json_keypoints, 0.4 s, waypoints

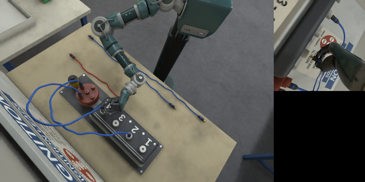R 578 -333 178, 43 -90 -7, 90 43 2, 11, tips 15 35 124, 24 60 125, 6 61 125, -11 43 56, -22 42 51. Base. Camera 808 -207 930, -43 1 -90, -22 97 12
{"arm": {"points": [525.9, -225.3, 186.3, 564.2, -339.7, 177.3, 591.7, -326.4, 177.9], "thumb": [15.0, 35.1, 123.9], "index": [24.5, 60.3, 125.1], "middle": [6.0, 61.1, 124.7], "ring": [-10.6, 42.9, 56.1], "little": [-22.2, 42.2, 51.0]}, "base": [0.0, 0.0, 0.000]}

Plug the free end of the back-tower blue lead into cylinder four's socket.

{"arm": {"points": [525.8, -225.3, 179.3, 568.9, -337.5, 172.1, 586.9, -328.8, 172.8], "thumb": [18.5, 61.2, 112.7], "index": [21.6, 46.2, 119.5], "middle": [5.3, 49.0, 118.9], "ring": [-10.8, 43.2, 56.0], "little": [-21.6, 41.8, 50.9]}}
